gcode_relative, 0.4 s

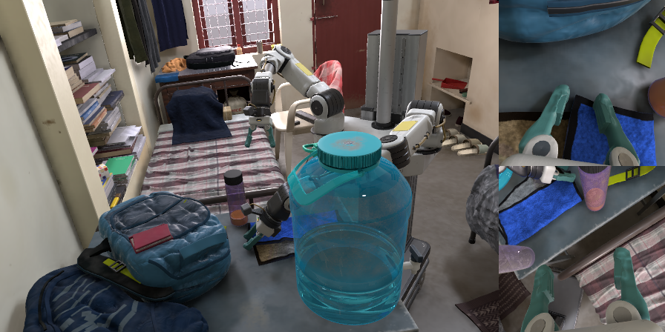R 420 -233 205, 47 23 -85, 43 -90 0, 72. L 667 -107 19, 41 -54 -73, -79 -62 1, 30. Camera 1311 515 717, -66 -60 -45, -63 77 -11

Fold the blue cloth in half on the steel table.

T2 G91 G1 X-3.0 Y-2.4 Z-0.8 A0.0 B0.2 C0.0 S15.8
